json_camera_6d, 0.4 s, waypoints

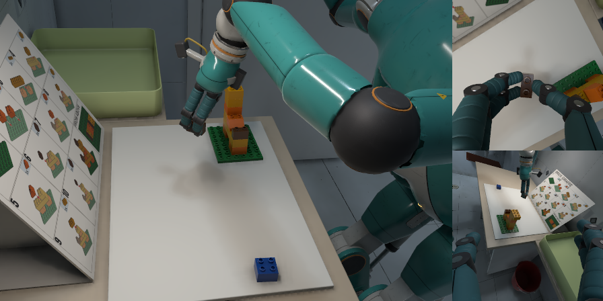R 96 -411 1080, -38 79 -49, -86 -49 -13, 126, tips 0 -75 146, 12 74 147, -12 74 147. L -51 -51 843, -35 71 61, 39 -49 78, 10, tips 0 13 145, 12 -14 146, -12 -14 146. Base. Camera 586, 6 -81 -58
{"right": {"position": [0.096, -0.411, 1.080], "rotation": [0.343, -0.368, -0.864, -0.861, -0.491, -0.133], "gripper": 0.126, "thumb": [0.000, -0.075, 0.146], "index": [0.012, 0.074, 0.147], "middle": [-0.012, 0.074, 0.147]}, "left": {"position": [-0.051, -0.051, 0.843], "rotation": [-0.852, -0.514, 0.100, 0.386, -0.488, 0.783], "gripper": 0.010, "thumb": [0.000, 0.013, 0.145], "index": [0.012, -0.014, 0.146], "middle": [-0.012, -0.014, 0.146]}, "base": [0.000, 0.000, 0.000]}

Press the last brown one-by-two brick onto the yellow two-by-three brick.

{"right": {"position": [0.096, -0.411, 1.080], "rotation": [0.343, -0.368, -0.864, -0.861, -0.492, -0.132], "gripper": 0.126, "thumb": [0.000, -0.075, 0.146], "index": [0.012, 0.074, 0.147], "middle": [-0.012, 0.074, 0.147]}, "left": {"position": [0.006, -0.129, 0.912], "rotation": [-0.930, -0.260, -0.259, -0.079, -0.547, 0.833], "gripper": 0.000, "thumb": [0.000, -0.009, 0.134], "index": [0.012, 0.004, 0.138], "middle": [-0.012, 0.004, 0.139]}, "base": [0.000, 0.000, 0.000]}
